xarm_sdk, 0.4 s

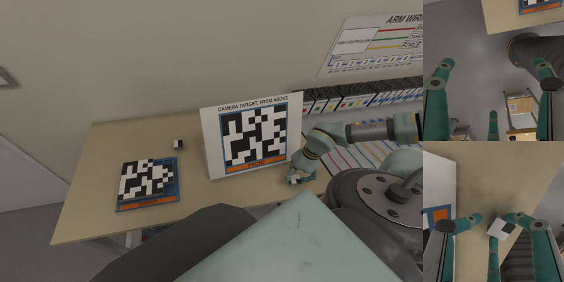R 215 -511 33, 0 1 -100, -84 54 0, 49, tips 0 -32 146, 28 16 146, -28 17 146. L 354 383 408, 0 0 -100, 0 -100 0, 142, tips 0 82 147, 71 -41 147, -71 -41 147. Base. Head -31 50. Camera 89 -41 671, 55 -33 -77, -52 -86 0
right.set_servo_cartesian([215.1, -511.1, 33.2, 179.9, 0.3, -122.8])
right.set_gripper_position(292)
right.move_thumb(0.0, -32.1, 146.0)
right.move_index(28.2, 16.1, 146.1)
right.move_middle(-28.2, 16.5, 146.1)
left.set_servo_cartesian([353.6, 382.6, 407.8, 180.0, 0.1, 0.0])
left.set_gripper_position(850)
left.move_thumb(0.0, 82.0, 146.6)
left.move_index(71.1, -41.1, 146.5)
left.move_middle(-71.1, -41.0, 146.5)
base.move(0.0, 0.0, 0.0)
head.move(-31.0, 50.1)

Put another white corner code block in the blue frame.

right.set_servo_cartesian([213.1, -509.8, 38.8, 179.8, 0.4, -122.8])
right.set_gripper_position(245)
right.move_thumb(0.0, -29.0, 145.7)
right.move_index(24.0, 13.8, 145.9)
right.move_middle(-23.6, 14.0, 146.3)
left.set_servo_cartesian([353.9, 382.6, 407.7, 179.9, 0.1, 0.0])
